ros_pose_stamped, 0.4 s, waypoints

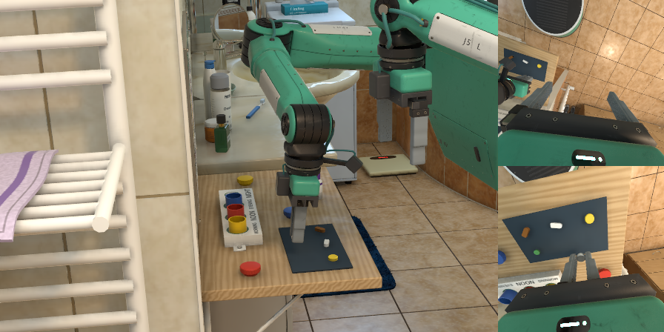R 517 106 50, 11 -2 -99, 15 99 0, 17. L 418 342 280, 0 0 -100, 0 100 0, 110. Camera 893 1429 661, -20 -92 -33, -97 23 -5
right_pose: {position: {x: 0.5174, y: 0.1060, z: 0.0502}, orientation: {x: 0.077, y: 0.995, z: -0.005, w: 0.057}}
right_gripper: {position: 0.0175}
left_pose: {position: {x: 0.4183, y: 0.3422, z: 0.2797}, orientation: {x: 0.001, y: -1.000, z: 0.000, w: 0.001}}
left_gripper: {position: 0.1100}

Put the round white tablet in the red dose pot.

right_pose: {position: {x: 0.5737, y: -0.0234, z: 0.0700}, orientation: {x: 0.078, y: 0.995, z: -0.005, w: 0.057}}
right_gripper: {position: 0.0165}
left_pose: {position: {x: 0.4186, y: 0.3416, z: 0.2798}, orientation: {x: 0.001, y: -1.000, z: 0.000, w: 0.001}}
